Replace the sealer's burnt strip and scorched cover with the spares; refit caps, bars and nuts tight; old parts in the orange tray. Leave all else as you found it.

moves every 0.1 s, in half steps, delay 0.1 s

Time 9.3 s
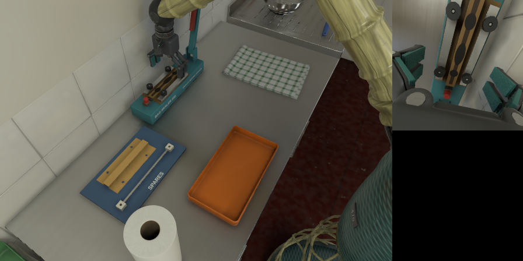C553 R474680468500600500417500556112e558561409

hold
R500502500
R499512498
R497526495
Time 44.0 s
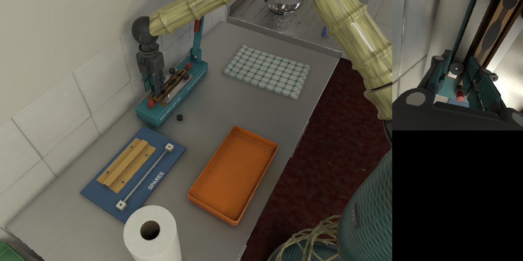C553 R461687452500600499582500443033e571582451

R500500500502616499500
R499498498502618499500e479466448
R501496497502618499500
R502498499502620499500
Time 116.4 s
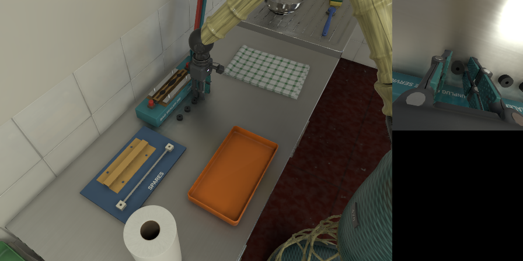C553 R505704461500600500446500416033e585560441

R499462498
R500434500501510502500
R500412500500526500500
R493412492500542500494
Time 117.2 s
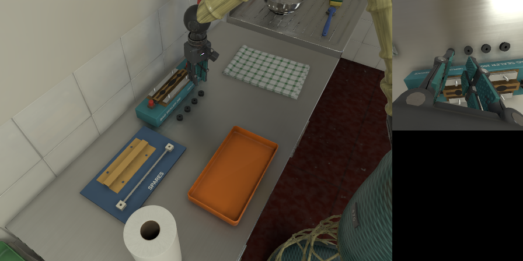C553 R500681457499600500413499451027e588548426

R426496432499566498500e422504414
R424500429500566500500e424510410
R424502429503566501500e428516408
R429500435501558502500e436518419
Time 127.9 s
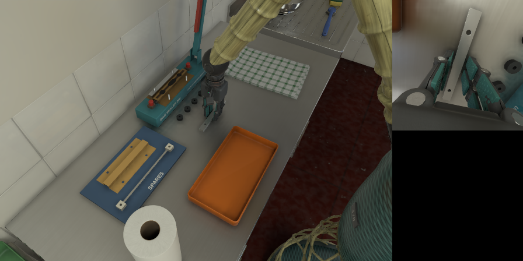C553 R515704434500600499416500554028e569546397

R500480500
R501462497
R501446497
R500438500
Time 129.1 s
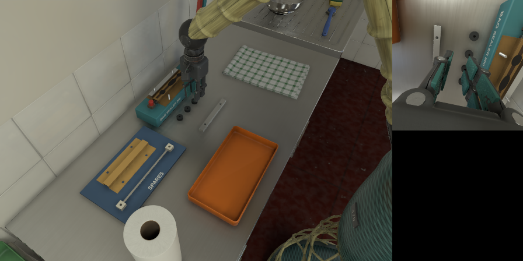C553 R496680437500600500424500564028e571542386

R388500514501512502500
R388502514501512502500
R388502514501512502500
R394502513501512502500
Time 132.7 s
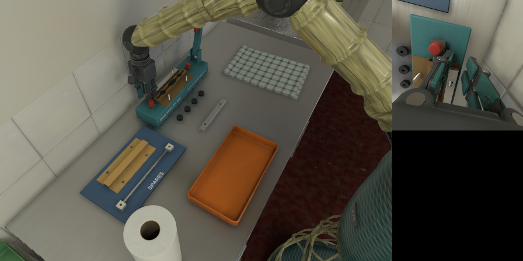C553 R455689445500600500419500558028e544569395

R507500508500488500500
R507498508
R508498509
R508500509
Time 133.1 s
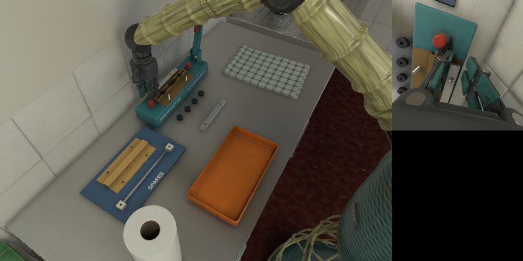C553 R456689447499600500416500554028e545569397

R507500508
hold
hold
hold
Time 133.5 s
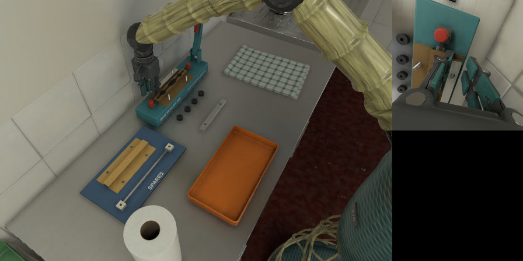C553 R457689448499600500416500554028e545569397

R515500521
R532500546500500500495
R542498561
R542498561
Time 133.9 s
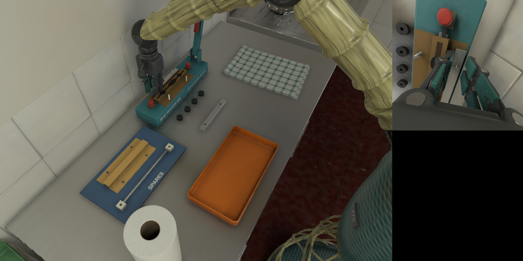C553 R461690455500600500416500554023e547568400

R534498550
R525500534
R515500517
R506500503
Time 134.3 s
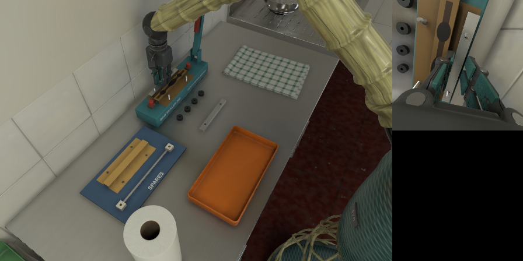C553 R468689464499600500416500554023e551567407

hold
hold
R501498497500500500490
hold
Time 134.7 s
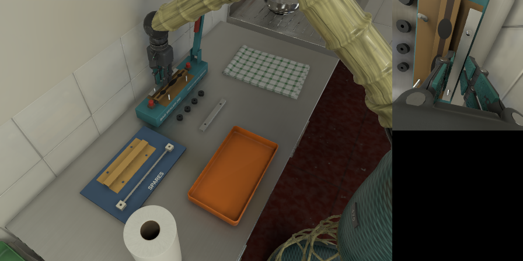C553 R468689465499600500416500554023e551567407

hold
hold
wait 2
R502494499
R502488499
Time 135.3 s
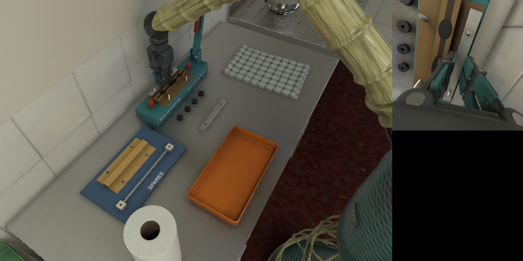C553 R468689464499600500416500554018e551566407

R500482500
R499476498
R499472498
R502470499
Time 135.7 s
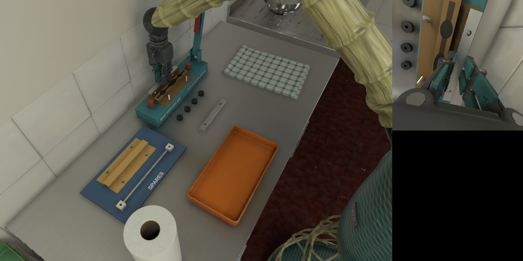C553 R468685464499600500416499554018e552565407

R502474499
R503480498
R518484487
R537486476
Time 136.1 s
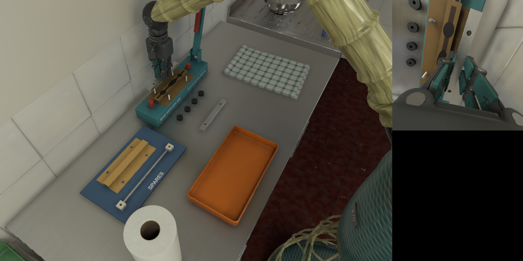C553 R469681464499600500416500554018e554563406

R558486461
R573492450
R580496446e548448472
R583498447e551450472
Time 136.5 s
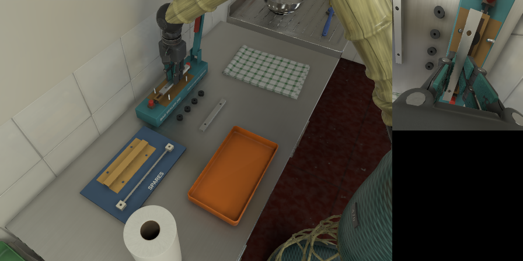C553 R482679455499600500416499554018e561553400

R584500446e549454469
R581504448e545462469
R568516453e531474477
R553532464e513488490
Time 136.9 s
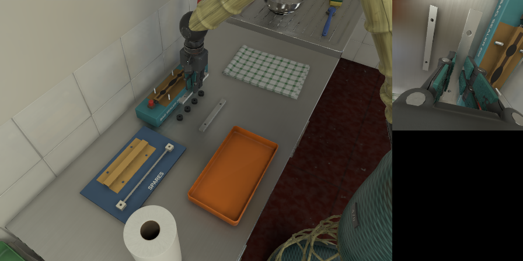C553 R500680444499600500416499554018e572543394

R534556478e490508506
R516572488499500498500e472524519
R506576494e464532526
R502568499
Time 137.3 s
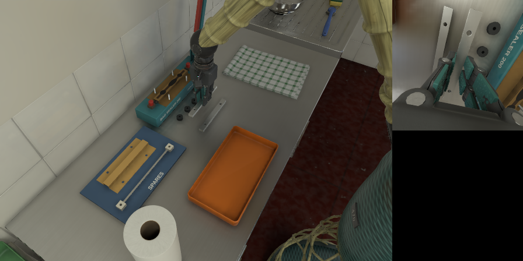C553 R506695440500600500416500554018e569546395

R502554499
R502538499
R499518498
hold
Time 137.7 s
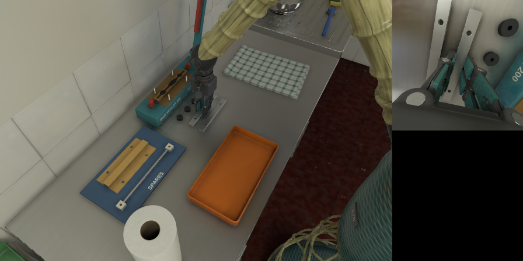C553 R506704440500600500416500554018e565550398

hold
hold
R502498499500500500510
hold
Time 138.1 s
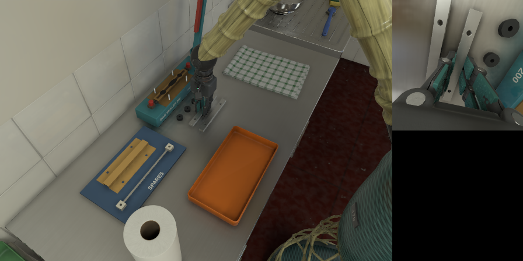C553 R506704440500600500416500554018e564550398

hold
R500500500
R500498500
R500488500
R500472500
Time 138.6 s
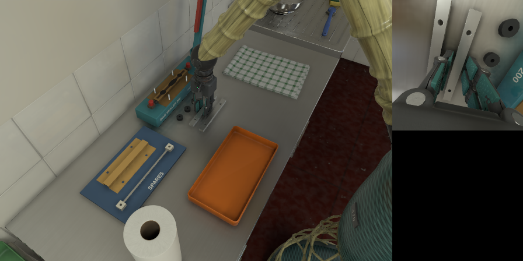C553 R506703440500600500416500554028e565550398

R500454500
R502442499
R499434498
R497434499500500500508
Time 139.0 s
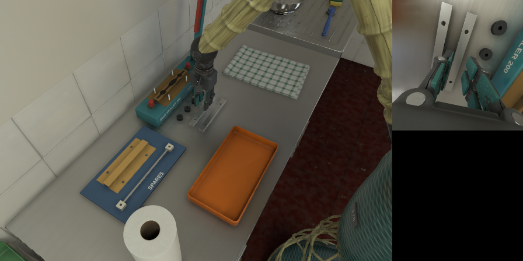C553 R506695440499600500416500554028e569546395

R486442508
R472454519e507496500
R449472532e486514515
R431486545e466530525
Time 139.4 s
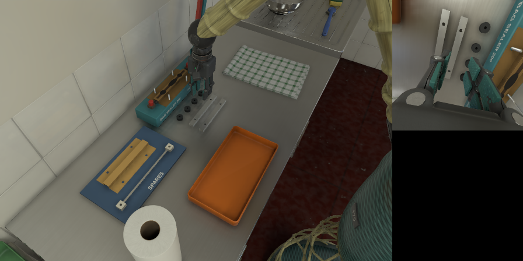C553 R502681443499600500416500554036e573543393

R421496551e453542530
R417500553e450546534
R424502549e454546532
R436502542e462542527
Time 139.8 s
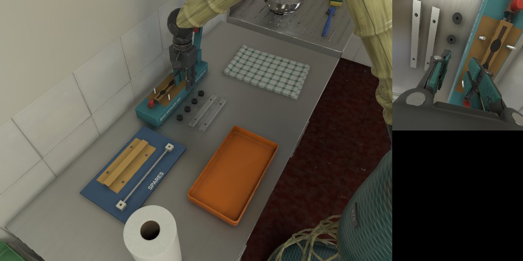C553 R487680452500600499416500554036e565550398

R453502530e473532521
R465502520
R483500510
hold
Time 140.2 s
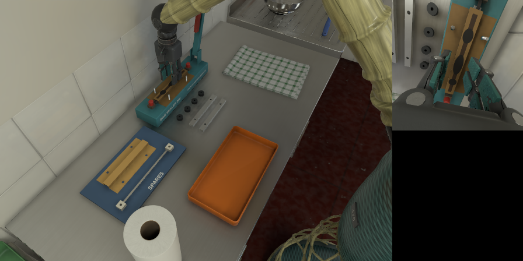C553 R476681460500600499416500554036e558557403

hold
R502500499
hold
hold
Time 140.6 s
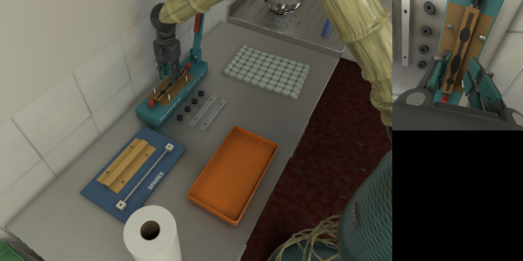C553 R475681460499600500416500554036e558558403

R501516497
R501532497
R499540498
R500536500
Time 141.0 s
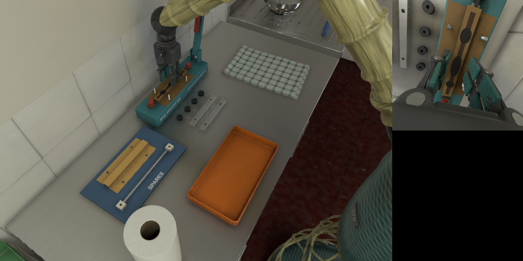C553 R476684460500600500416500554036e557559404

R502520499
hold
hold
R499500498502500499480
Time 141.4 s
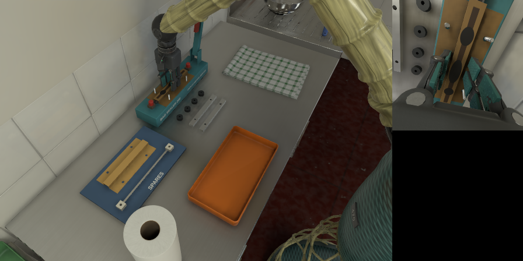C553 R475689460499600500416500554036e555561405

hold
hold
hold
hold
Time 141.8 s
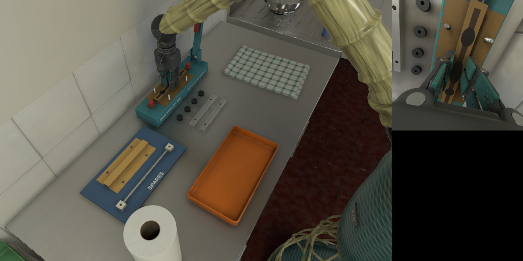C553 R475689460500600500416500554024e555561404

hold
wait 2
R500484500
R500470500
R502456499
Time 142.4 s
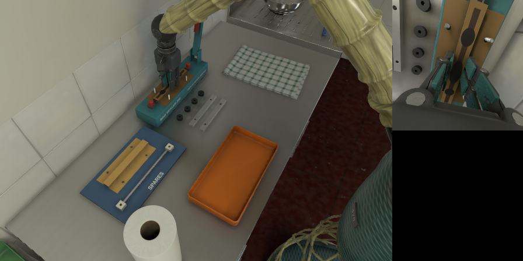C553 R475688460500600500416500554024e555561404

R502450496
R511458480
R524472458
R537484432
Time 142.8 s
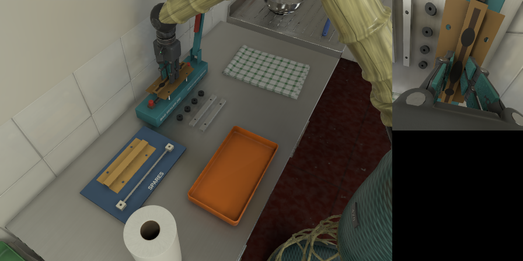C553 R477679457500600500416500554024e560554399

R548492416e537456455
R553496409e538456450
R554498406497498499500e537458444
R554498406e536462442
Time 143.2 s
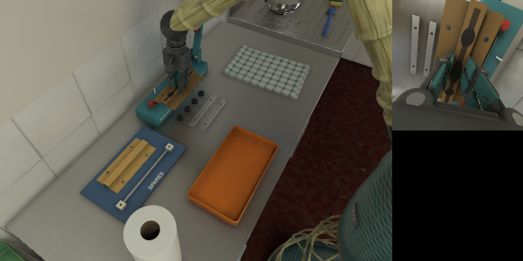C553 R486677442499600501416499554024e566547390

R555498403e537466441
R556498405e539468440
R556498405e539470440
R554498406e540472442
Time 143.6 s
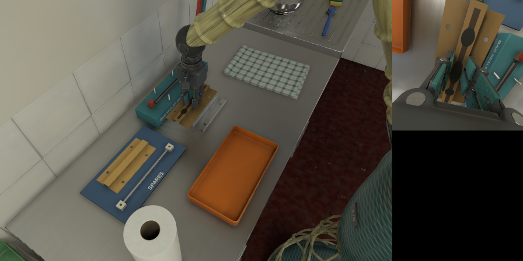C553 R498677421499600500416499553024e574539377

R553498404e542474441
R554498406e543476443
R556498405e545478442
R555498403e546480441
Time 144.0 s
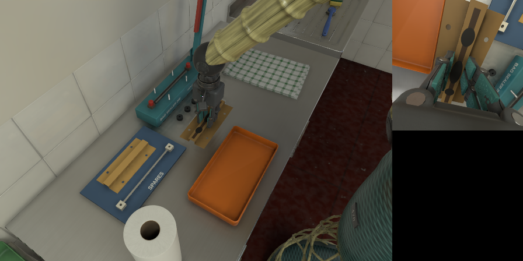C553 R510677401500600500415499553024e583533363

R552500407e547484445
R547510414e536490454
R541524427e518498467
R528544449e490506487
